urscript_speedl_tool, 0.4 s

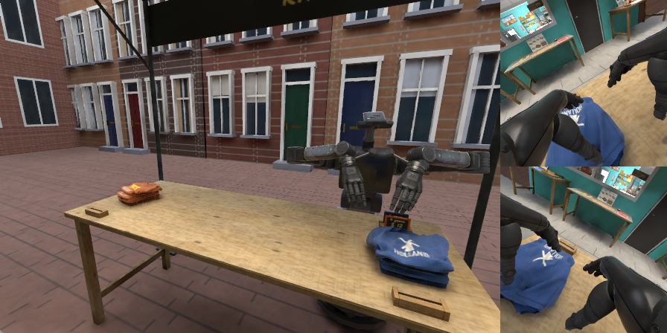R 450 336 876, 24 96 -12, -32 -4 -95, 96, tips 15 -10 123, 21 102 126, 4 103 126, -12 104 121, -28 102 103. L 556 336 825, -25 96 11, 54 5 84, 96, tips 15 11 123, 21 -105 124, 4 -105 125, -13 -106 122, -28 -104 103. Base. Camera 545, 0 22 98, 100 0 0

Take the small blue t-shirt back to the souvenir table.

speedl(in_tool([0.000, -0.001, 0.000, 0.00, 0.00, 0.00]), a=5) # right
rq_move(0) # right
set_thumb([0.000, 0.000, 0.000]) # right
set_index([0.000, 0.000, 0.000]) # right
set_middle([0.000, 0.000, 0.000]) # right
set_ring([0.000, 0.000, 0.000]) # right
set_little([0.000, 0.000, 0.000]) # right
speedl(in_tool([0.000, 0.001, 0.000, 0.00, 0.00, 0.00]), a=5) # left
rq_move(1) # left
set_thumb([0.000, 0.000, 0.000]) # left
set_index([0.000, 0.000, 0.000]) # left
set_middle([0.000, 0.000, 0.000]) # left
set_ring([0.000, 0.000, 0.000]) # left
set_little([0.000, 0.000, 0.000]) # left
set_base([-0.005, 0.073, 0.011])
